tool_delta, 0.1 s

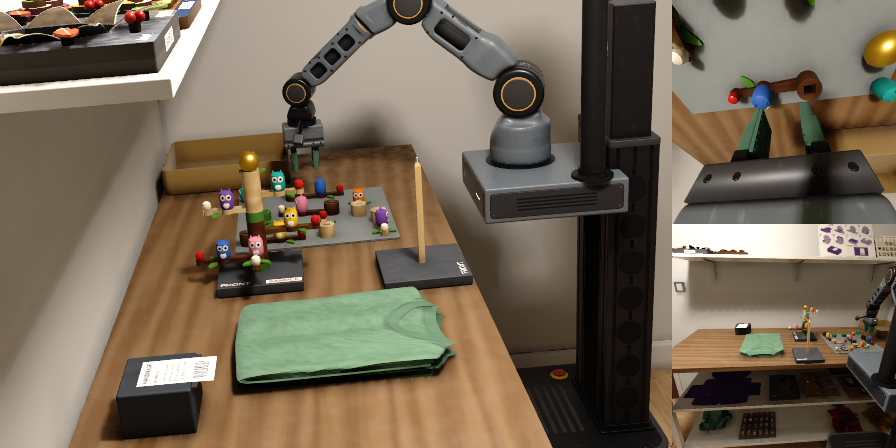R -127 681 2295, -1 100 4, -99 0 -12, 38. Base. Camera 1594, -3 34 94, 100 8 0

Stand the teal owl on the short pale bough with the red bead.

R489560502497484478503 B500500500
